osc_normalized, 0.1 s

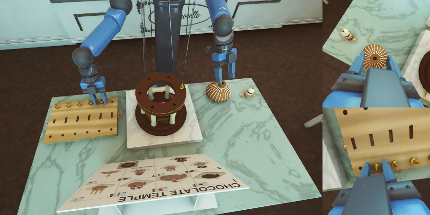R 436 -313 18, 26 5 -97, 17 -99 0, 36. L 334 276 101, 46 26 -85, 50 -87 0, 63. Base. Camera 846 -6 635, -53 -2 -85, -4 100 1

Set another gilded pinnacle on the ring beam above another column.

[0.000, 0.000, 0.000, 0.000, 0.000, 0.000, 0.79, 0.000, 0.000, 0.000, 0.000, 0.000, 0.000, -0.34, 0.000, 0.000, 0.000]
